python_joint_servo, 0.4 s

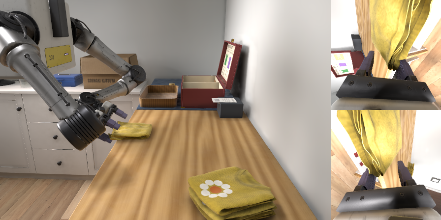R joints 48 21 -121 128 -23 -114 21, 296 -61 29, 87 0 -50, 50 0 87, 55. L joints 51 21 -124 129 -21 -115 24, 296 70 29, 87 0 -50, -50 0 -87, 55. Torso joints 460. Base. Camera 583 -989 427, -8 95 -31, 100 8 -1
right.servo_j([0.844, 0.371, -2.105, 2.239, -0.401, -1.991, 0.359])
right.gripper.move(0.055)
left.servo_j([0.896, 0.371, -2.164, 2.253, -0.363, -2.002, 0.426])
left.gripper.move(0.055)
torso.move(0.460)
base.move(0.000, 0.000, 0.000)

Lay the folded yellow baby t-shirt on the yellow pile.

right.servo_j([0.809, 0.391, -2.063, 2.247, -0.433, -1.979, 0.310])
right.gripper.move(0.052)
left.servo_j([0.857, 0.389, -2.130, 2.256, -0.410, -1.997, 0.378])
